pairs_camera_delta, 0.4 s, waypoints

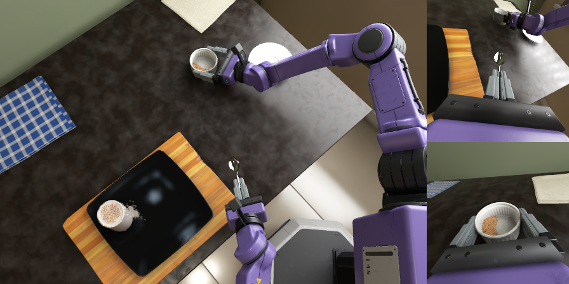R -29 -261 1103, -86 -31 41, 44 -85 29, 87. L 71 117 921, -11 -63 77, 96 -26 -8, 6. Camera 998, 0 -32 -95

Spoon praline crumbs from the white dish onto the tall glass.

R: position x=+0 y=+0 z=+1 rotation rx=+0.0 ry=+0.1 rz=-0.1 grip=-10 | L: position x=+48 y=-2 z=+61 rotation rx=-2.4 ry=-6.1 rz=+6.0 grip=-6
